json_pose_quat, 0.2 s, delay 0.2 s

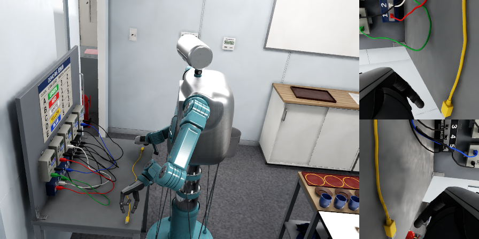R 301 -199 54, -5 -74 -67, 100 -7 0, 13, tips 15 27 125, 15 67 125, 7 44 74. L 301 383 55, -5 74 -67, -100 -7 0, 13, tips 15 -27 124, 15 -67 125, 7 -44 74. Base. Camera 166 1502 1138, -4 -89 -46, -99 -1 10
{"right": {"position": [0.301, -0.199, 0.054], "rotation": [0.278, 0.667, 0.624, -0.297], "gripper": 0.013, "thumb": [0.015, 0.027, 0.125], "index": [0.015, 0.067, 0.125], "middle": [0.007, 0.044, 0.074]}, "left": {"position": [0.301, 0.383, 0.055], "rotation": [0.278, -0.669, 0.622, 0.298], "gripper": 0.013, "thumb": [0.015, -0.027, 0.124], "index": [0.015, -0.067, 0.125], "middle": [0.007, -0.044, 0.074]}, "base": [0.000, 0.000, 0.000]}

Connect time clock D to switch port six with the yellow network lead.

{"right": {"position": [0.299, -0.196, 0.026], "rotation": [0.280, 0.662, 0.630, -0.295], "thumb": [0.016, 0.026, 0.125]}, "left": {"position": [0.302, 0.384, 0.025], "rotation": [0.288, -0.645, 0.646, 0.288], "thumb": [0.016, -0.027, 0.124], "middle": [0.006, -0.044, 0.074]}}
